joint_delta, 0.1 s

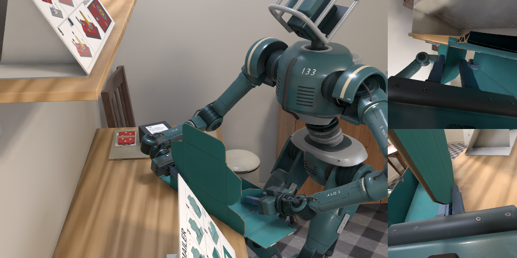R joints 34 23 -25 66 -74 85 -86, 501 -91 850, -10 96 -27, 99 10 -1, 3. L joints 60 60 -107 109 -2 26 -131, 345 83 816, 8 -95 -31, 100 9 0, 31. Torso joints 370. Base. Camera 1213 1082 1670, -49 -76 -42, -84 55 -2

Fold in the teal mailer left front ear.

R498500500503499496500497 L495492504508500482500485 B500500500
